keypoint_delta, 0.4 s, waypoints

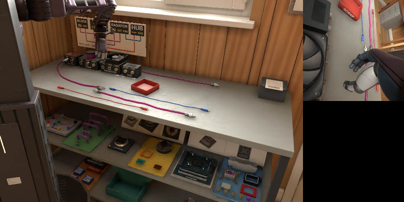R -278 491 1397, -31 93 19, 39 30 -87, 30, tips 13 18 104, 20 61 105, 5 61 105, -8 34 55, -18 33 50. Base. Camera 592, 1 48 88, 100 -2 0

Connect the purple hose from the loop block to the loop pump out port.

R477496418566518501532505480t500500500i500500500m500500500r500500500l500500500 B500500500
